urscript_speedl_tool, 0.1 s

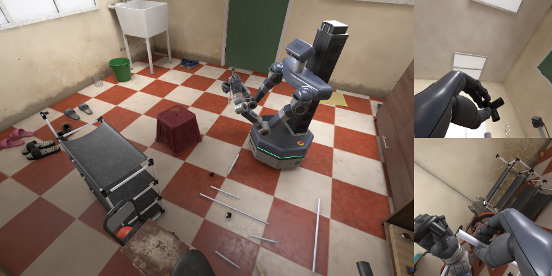R 178 741 1362, 26 -8 -96, -97 0 -26, 7, tips 16 33 124, 24 54 125, 6 56 125, -10 43 56, -22 42 51. L 200 645 1353, -21 -7 97, 8 99 9, 6, tips 15 -35 124, 24 -59 125, 5 -53 124, -10 -43 56, -22 -42 51. Base. Camera 1392, 1 67 74, 100 -1 0

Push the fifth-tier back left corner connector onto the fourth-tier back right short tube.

speedl(in_tool([0.028, -0.044, 0.003, 0.23, 0.00, 0.02]), a=5) # right
rq_move(255) # right
set_thumb([0.000, 0.000, 0.000]) # right
set_index([0.000, 0.000, 0.000]) # right
set_middle([0.000, 0.000, 0.000]) # right
set_ring([0.000, 0.000, 0.000]) # right
set_little([0.000, 0.000, 0.000]) # right
speedl(in_tool([0.041, -0.045, 0.013, -0.08, 0.07, 0.70]), a=5) # left
rq_move(255) # left
set_thumb([0.000, 0.000, 0.000]) # left
set_index([0.000, 0.000, 0.000]) # left
set_middle([0.000, 0.000, 0.000]) # left
set_ring([0.000, 0.000, 0.000]) # left
set_little([0.000, 0.000, 0.000]) # left
set_base([0.000, 0.000, 0.00])
